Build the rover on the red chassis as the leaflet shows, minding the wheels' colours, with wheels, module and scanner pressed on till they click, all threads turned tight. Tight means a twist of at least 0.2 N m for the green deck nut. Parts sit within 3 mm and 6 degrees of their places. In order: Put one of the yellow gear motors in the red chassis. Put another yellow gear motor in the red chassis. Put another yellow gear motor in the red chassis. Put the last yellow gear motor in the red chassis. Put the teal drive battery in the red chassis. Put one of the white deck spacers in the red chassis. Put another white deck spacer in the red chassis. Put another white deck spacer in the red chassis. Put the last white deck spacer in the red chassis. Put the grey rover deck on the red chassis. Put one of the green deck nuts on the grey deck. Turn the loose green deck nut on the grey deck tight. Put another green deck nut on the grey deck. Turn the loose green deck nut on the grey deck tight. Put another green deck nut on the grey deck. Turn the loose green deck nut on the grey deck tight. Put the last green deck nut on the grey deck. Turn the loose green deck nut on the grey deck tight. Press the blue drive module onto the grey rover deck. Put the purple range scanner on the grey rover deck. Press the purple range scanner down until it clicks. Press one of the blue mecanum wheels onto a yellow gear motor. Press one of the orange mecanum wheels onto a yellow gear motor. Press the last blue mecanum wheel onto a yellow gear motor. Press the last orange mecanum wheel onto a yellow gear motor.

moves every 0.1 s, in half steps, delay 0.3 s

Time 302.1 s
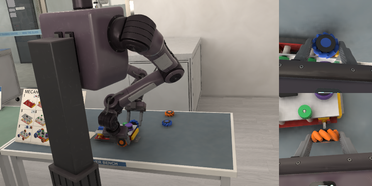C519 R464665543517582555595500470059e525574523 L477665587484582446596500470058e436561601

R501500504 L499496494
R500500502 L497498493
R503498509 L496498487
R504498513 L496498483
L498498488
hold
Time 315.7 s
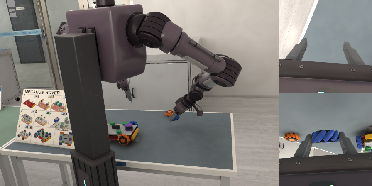C519 R533656580452577541435500424059e571572486 L476647646531595503510500400080e395534630

R548474398484500483500 L599520476513468466500e563550511
R546474398484500483500 L598520478515468468500
R545474400485500482500 L596520478515470470500
R547474400485498482500 L594520478517470470500
R547472400486498484500 L592520479519468470500e596580478
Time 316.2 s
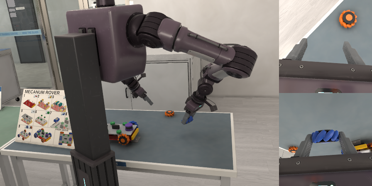C519 R546649552466590529436500423059e576558466 L504653640555580524540500408080e408544633

R547472400486500484500 L584518480518474476500e596572470
R547474400485500482500 L569514482513482484500e580556467
R545472400485500482500 L540508488507490493500
R545474402484500483500
R540490409483500481500
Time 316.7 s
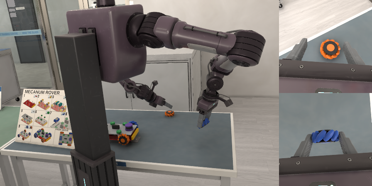C519 R560641524482597516436500423059e573544448 L529659634563560550562500422080e431564629

R536508420483500479500 L496498501500500498500
R522512451488500486500
R507504483
hold
R498498502
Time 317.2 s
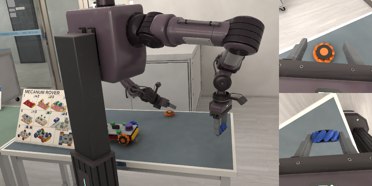C519 R572639500499600501436500423059e567533436 L533660633563557553565500424080e437568626

hold
hold
R496498501 L496498501
R495498503 L493498503
R495498503
hold
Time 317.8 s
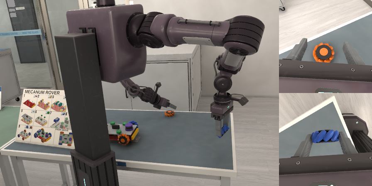C519 R573639499500600500436500423059e566532435 L533660633563557553565500424080e437568626

hold
L496504499
L496526497
L497550495
L497554495
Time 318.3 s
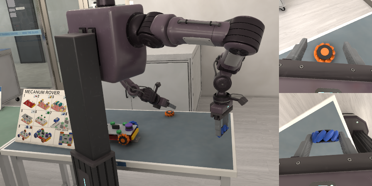C519 R572639500500600500436500423059e566533436 L532660634563557553565500424080e436568627

L496542499
L496522499
L496506499e510500498
Le508496501
hold
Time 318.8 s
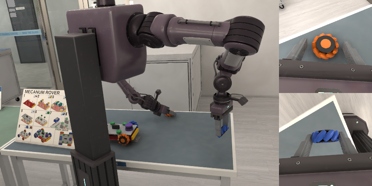C519 R572639500500600500436500423059e566533436 L532672633563557553565500424080e440575621

L498500500500500502460
L498498500500500500460
L498498500500500500460
hold
L498498500500500500460
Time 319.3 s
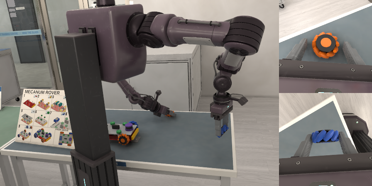C519 R572639500500600500436500423059e566533436 L532672633562558553565500424080e441574621

L498498500500500500490
L496492499500500502490
L492462497490500511490
L487430490481502519500
R496498499 L479430479478506525500
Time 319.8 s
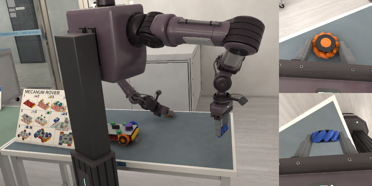C519 R572639500500600500436500423059e566533436 L532672633562558553565501424058e441574621

L471450467478508527500e462464525
L465464460477508529500e476474515
L464468460479510529500e487484508
L462470460479510529500e497490506
L462470458477510531500e512494504
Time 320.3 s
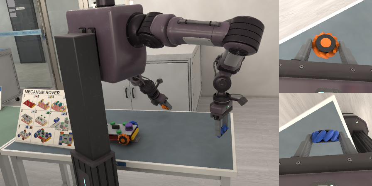C519 R572639500500600500436500423059e566533436 L527658627550578539561500421058e430564629

L460470460479510531500e524494502
L460470460481508532500e534492503
L460470458481508532500
L460472460481510534500
L463490464481508534500e553488500
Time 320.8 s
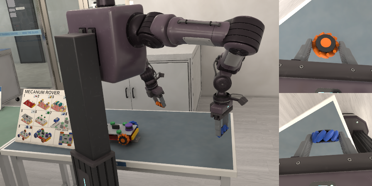C519 R572639500500600500436500423059e566533436 L517649616528594518553500415058e429561631

L468510471483506530500e555486498
L480510483489504519500e537492497
hold
hold
hold
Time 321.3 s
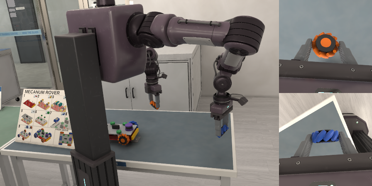C519 R572639499500600500436500423059e566533436 L508647607501600501547500412058e440558631

B497502501
B489508504
B478516509
B468523513
B459529516
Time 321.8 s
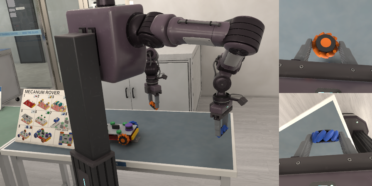C519 R572640500500600500436500423059e566533436 L507647607499600500547500412058e441558631

B454533518
B452534519
L502500498 B453532518
B458529517
B466525514
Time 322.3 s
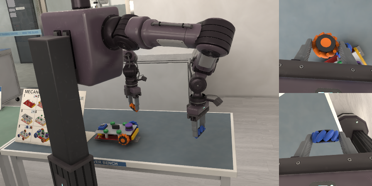C519 R545639501500600500441500420059e547532437 L475647605500600500552500415058e411558626

B475518510
B485510506
hold
hold
hold
